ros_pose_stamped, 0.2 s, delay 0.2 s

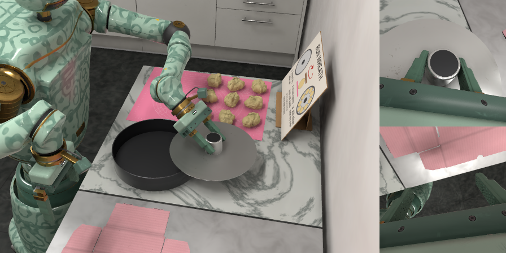R 343 -417 197, 0 0 -100, 0 -100 0, 110. L 618 -53 99, 77 -26 -59, -32 -95 0, 50. Base. Camera 794 -999 964, -20 74 -64, 97 26 0
right_pose: {position: {x: 0.3427, y: -0.4175, z: 0.1975}, orientation: {x: 1.000, y: -0.001, z: 0.000, w: 0.000}}
right_gripper: {position: 0.1100}
left_pose: {position: {x: 0.6184, y: -0.0533, z: 0.0990}, orientation: {x: 0.880, y: -0.143, z: 0.448, w: 0.074}}
left_gripper: {position: 0.0502}
base: {forward: 0.0000, left: 0.0000, turn_left: 0.000}

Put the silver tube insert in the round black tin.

right_pose: {position: {x: 0.3425, y: -0.4175, z: 0.1975}, orientation: {x: 1.000, y: -0.001, z: 0.000, w: 0.001}}
left_pose: {position: {x: 0.5177, y: -0.0635, z: 0.0975}, orientation: {x: 0.880, y: -0.144, z: 0.446, w: 0.074}}
left_gripper: {position: 0.0442}
base: {forward: 0.0001, left: 0.0000, turn_left: 0.000}
